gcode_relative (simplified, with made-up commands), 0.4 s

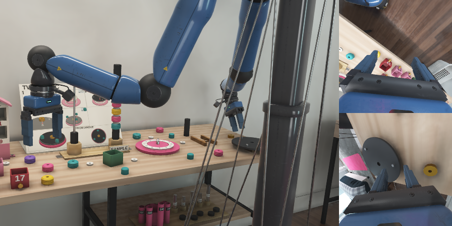R 221 -560 833, -43 25 -87, 75 -44 -50, 45. L 449 454 960, 0 0 -100, 0 100 0, 94. Base. Camera -376 1167 1273, 49 -85 -21, -86 -51 6

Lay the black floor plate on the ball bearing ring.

T1 G91 G1 X-8.7 Y5.7 Z-19.5 A0.0 B0.0 C0.5 S44.6
